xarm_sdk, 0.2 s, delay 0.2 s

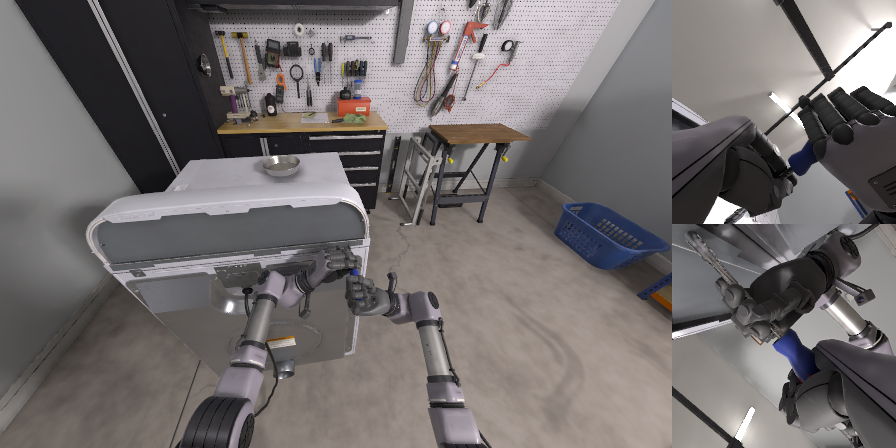R 553 -49 969, -15 18 97, -3 98 -19, 0, tips 19 64 106, 22 40 64, 5 37 64, -11 34 61, -27 35 55. L 638 -57 903, 18 -98 -3, -1 3 -100, 0, tips 14 -46 122, 21 -50 125, 5 -47 124, -11 -48 122, -30 -56 109. Base. Head 0 40. Camera 244 -1 1385, 76 0 -64, 0 -100 0
right.set_servo_cartesian([553.4, -49.2, 969.0, -11.1, -8.3, 3.1])
right.set_gripper_position(0)
right.move_thumb(19.5, 64.3, 106.3)
right.move_index(21.5, 40.2, 63.9)
right.move_middle(5.0, 37.3, 64.0)
right.move_ring(-10.9, 34.4, 61.1)
right.move_little(-26.6, 34.9, 54.7)
left.set_servo_cartesian([638.0, -56.6, 903.5, -91.7, 0.0, -169.7])
left.set_gripper_position(0)
left.move_thumb(13.6, -46.5, 121.6)
left.move_index(20.7, -50.2, 124.8)
left.move_middle(5.0, -47.4, 124.3)
left.move_ring(-10.8, -47.9, 122.4)
left.move_little(-30.0, -56.4, 108.6)
base.move(0.0, 0.0, 0.0)
head.move(0.0, 40.0)

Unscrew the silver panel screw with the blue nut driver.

right.set_servo_cartesian([554.8, -43.1, 971.5, -17.2, -12.0, 3.2])
right.move_thumb(25.5, 83.2, 87.5)
right.move_index(21.5, 43.4, 60.5)
right.move_middle(5.0, 43.8, 65.6)
right.move_ring(-10.9, 37.4, 56.1)
right.move_little(-26.2, 35.1, 52.1)
left.set_servo_cartesian([641.4, -48.9, 906.4, -91.8, 0.1, -169.4])
left.set_gripper_position(2)
left.move_thumb(21.0, -81.6, 98.6)
left.move_index(18.5, -27.7, 112.3)
left.move_middle(5.0, -38.0, 117.8)
left.move_ring(-9.8, -41.1, 119.1)
left.move_little(-30.8, -55.1, 108.6)
base.move(-0.1, 0.2, 0.0)
